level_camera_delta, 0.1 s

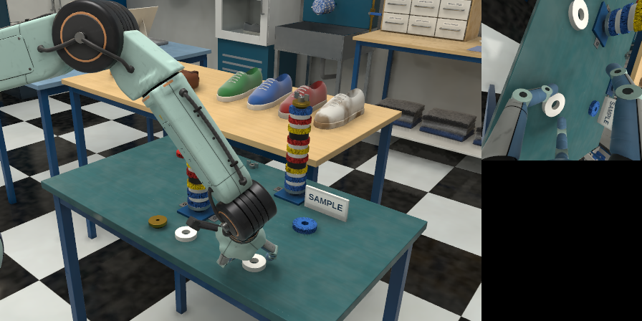R 5 573 830, -5 75 66, 65 -48 59, 93, tips 0 -15 147, 71 41 147, -58 34 147. Base. Camera 612, 1 41 91, 100 -2 0

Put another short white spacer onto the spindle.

R509507500500500500501t500500500i500499500m499500500 B500500500
